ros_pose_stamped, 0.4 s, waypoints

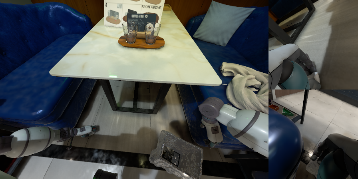R 575 -397 336, 23 -17 -96, -93 -33 -16, 62, tips 21 17 153, 30 99 155, 6 99 155. L 412 477 21, 3 2 -100, -77 64 -1, 50, tips 22 -20 154, 30 -93 155, 6 -87 154. Base. Camera 329 19 971, 59 16 -79, 26 -97 0
right_pose: {position: {x: 0.5752, y: -0.3970, z: 0.3356}, orientation: {x: 0.804, y: -0.578, z: 0.143, w: 0.001}}
right_gripper: {position: 0.0619}
right_thumb: {thumb_x: 0.0210, thumb_y: 0.0171, thumb_z: 0.1530}
right_index: {index_x: 0.0298, index_y: 0.0994, index_z: 0.1547}
right_middle: {middle_x: 0.0058, middle_y: 0.0995, middle_z: 0.1546}
left_pose: {position: {x: 0.4122, y: 0.4771, z: 0.0210}, orientation: {x: -0.427, y: 0.904, z: 0.004, w: 0.016}}
left_gripper: {position: 0.0496}
left_thumb: {thumb_x: 0.0215, thumb_y: -0.0199, thumb_z: 0.1538}
left_index: {index_x: 0.0299, index_y: -0.0932, index_z: 0.1552}
left_middle: {middle_x: 0.0056, middle_y: -0.0867, middle_z: 0.1545}
base: {forward: 0.0000, left: 0.0000, turn_left: 0.000}

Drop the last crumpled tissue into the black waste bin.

right_pose: {position: {x: 0.5753, y: -0.3968, z: 0.3357}, orientation: {x: 0.804, y: -0.578, z: 0.143, w: 0.001}}
right_gripper: {position: 0.0625}
right_index: {index_x: 0.0298, index_y: 0.0992, index_z: 0.1541}
right_middle: {middle_x: 0.0058, middle_y: 0.0996, middle_z: 0.1546}
left_pose: {position: {x: 0.4114, y: 0.4768, z: 0.0178}, orientation: {x: -0.427, y: 0.904, z: 0.003, w: 0.017}}
left_gripper: {position: 0.0245}
left_thumb: {thumb_x: 0.0215, thumb_y: -0.0279, thumb_z: 0.1534}
left_index: {index_x: 0.0299, index_y: -0.0862, index_z: 0.1542}
left_middle: {middle_x: 0.0056, middle_y: -0.0786, middle_z: 0.1545}
base: {forward: 0.0001, left: 0.0001, turn_left: 0.000}
